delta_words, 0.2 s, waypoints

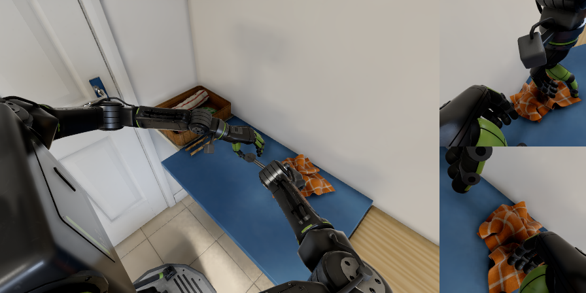R 189 653 414, 0 100 0, 74 0 67, 40, tips 15 19 124, 21 74 126, 4 74 125, -12 75 121, -28 77 109. L 86 572 508, 34 94 1, -94 34 -2, 35, tips 15 -22 124, 21 -72 125, 4 -72 125, -13 -73 122, -28 -75 109. Base. Camera 669, -3 72 69, 100 4 0

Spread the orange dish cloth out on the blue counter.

R down 3 near 1 tipaway 0 close 2t500502500i501498499m500497500r500498500l500497500 L right 1 tipaway 0 open 1t500500500i500500500m500500500r500500500l500500500 B500500500
